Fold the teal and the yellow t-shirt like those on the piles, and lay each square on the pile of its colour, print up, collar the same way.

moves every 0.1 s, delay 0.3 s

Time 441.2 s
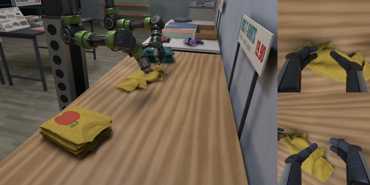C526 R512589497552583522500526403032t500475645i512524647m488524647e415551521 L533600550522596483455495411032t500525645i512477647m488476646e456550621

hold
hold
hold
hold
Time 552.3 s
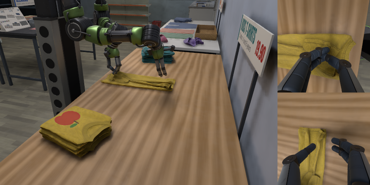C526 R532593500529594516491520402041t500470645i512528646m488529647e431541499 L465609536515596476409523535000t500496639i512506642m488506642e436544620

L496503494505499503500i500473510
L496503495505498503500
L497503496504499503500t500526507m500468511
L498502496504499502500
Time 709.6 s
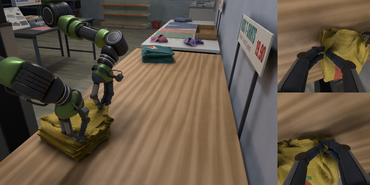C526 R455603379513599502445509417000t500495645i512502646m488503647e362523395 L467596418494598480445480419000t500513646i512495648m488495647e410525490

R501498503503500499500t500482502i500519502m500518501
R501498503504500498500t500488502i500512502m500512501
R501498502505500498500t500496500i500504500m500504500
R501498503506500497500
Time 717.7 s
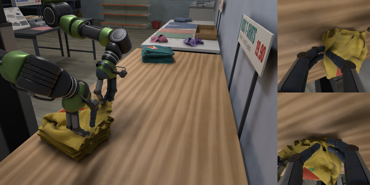C526 R462594380514598513452518414019t500481645i512518647m488518647e368521392 L470594422492597477445476420000t500513646i512495648m488495647e411525491

R488500513498495500500
R488500514498496500500
R489500514498496500500
R488500514497496499500
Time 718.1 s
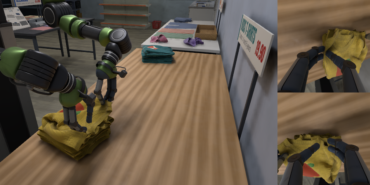C526 R458593384515598510457516411020t500481645i512518647m488518647e364522395 L470594422492597477445476420000t500513646i512495648m488495647e411525491

R489500513497496499500
R490500511
R492500509499498500500
hold
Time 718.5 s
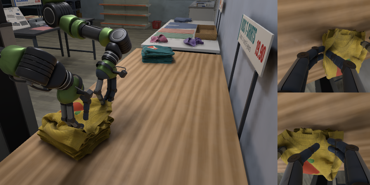C526 R455593388515599508461513409020t500481645i512518647m488518647e360524398 L470594422492597477445476420000t500513646i512495648m488495647e411525491

hold
hold
hold
R499502501499500500500
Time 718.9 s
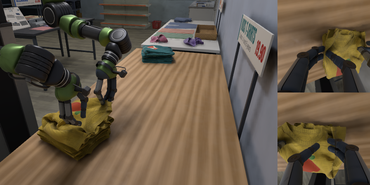C526 R453594391515599507463512408020t500481645i512518647m488518647e358524399 L470594422492597477445476420000t500513646i512495648m488495647e411525491

R499504501498500501500
R499509501498500503500
R500511501497500504500
R501514501497500504500
R500514501497500504500
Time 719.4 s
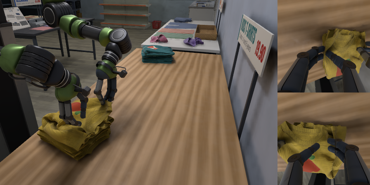C526 R453595391514599506463511408020t500481645i512518647m488518647e358524399 L470594422492597477445476420000t500513646i512495648m488495647e411525491

R500512501497500503500
R500509501498500503500
R499506501
R499503501
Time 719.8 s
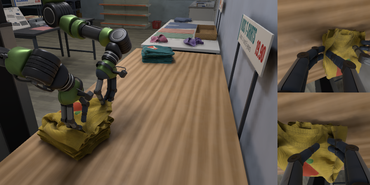C526 R453599391509600503462506408020t500481645i512518647m488518647e361523398 L470594422492597477445476420000t500513646i512495648m488495647e411525491

hold
hold
hold
Rt500504500i500495500m500495500
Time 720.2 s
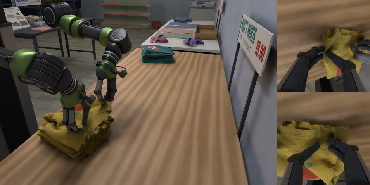C526 R453601391507600502462504407020t500481645i512518647m488518647e362523398 L470594422492597477445476420000t500513646i512495648m488495647e411525491

hold
Rt500504500i500495500m500495500
Rt500504500i500495500m500495500
Rt500504500i500495500m500495500
Rt500504500i500494500m500495500
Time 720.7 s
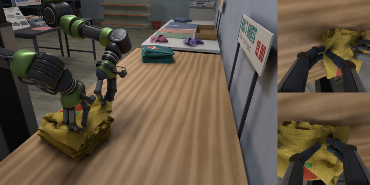C526 R453601391507600502462504407012t500485645i512513647m488513647e363523398 L470594422492597477445476420000t500513646i512495648m488495647e411525491

Rt500504500i500494500m500494500
Rt500504500i500494500m500494500
Rt500504500i500494499m500494499
Rt500504500i500494499m500494499
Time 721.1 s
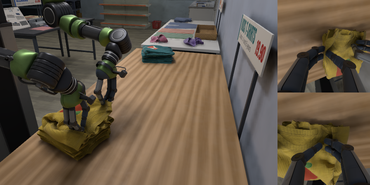C526 R453601391507600502462504407001t500489645i512507647m488508647e363523398 L470594422492597477445476420000t500513646i512495648m488495647e411525491

Rt500505500i500496500
Rt500505500m500497500
Rt500506500
Rt500508496i500492497m500493497
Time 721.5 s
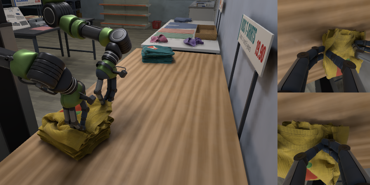C526 R453601391507600502462504407000t500493646i512502647m488503647e363523398 L470594422492597477445476420000t500513646i512495648m488495647e411525491

Rt500521488i500483491m500482491
Rt500531478i500474484m500474484
Rt500532477i500473483m500473483
R499500499t500529479
Rt500523483i500480487m500480487
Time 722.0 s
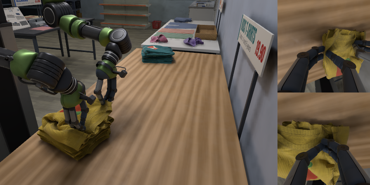C526 R453601391507600502462504407000t500497645i512501647m488501647e363523398 L470594422492597477445476420000t500513646i512495648m488495647e411525491

Rt500517487i500485490m500485491
Ri500486490m500486491
R498499500
R498499499
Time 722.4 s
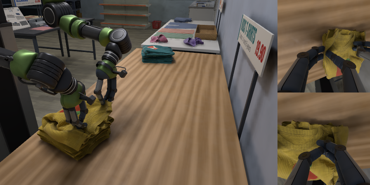C526 R453601391507600502462504407000t500508639i512490641m488491641e363523398 L470594422492597477445476420000t500513646i512495648m488495647e411525491

hold
R499500499
R499500500
hold
hold
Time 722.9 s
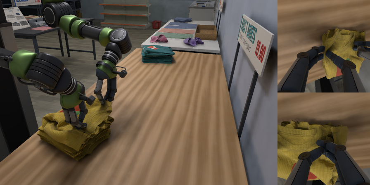C526 R453602391507600502462504407000t500508639i512490641m488491641e362523398 L470594422492597477445476420000t500513646i512495648m488495647e411525491

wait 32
R500498501t500514489i500489492m500488492 L499500500
R500497503500500501500t500499498i500504499m500503499
R501495504t500478505i500518503m500518503 L499500499
R501495504499500501500t500472507i500524505m500524505 L498500499
R501496503499500501500t500473508 L498500499
R500496503t500473508i500524507m500524507 L498501499
R500497502500500501500i500526508m500525508
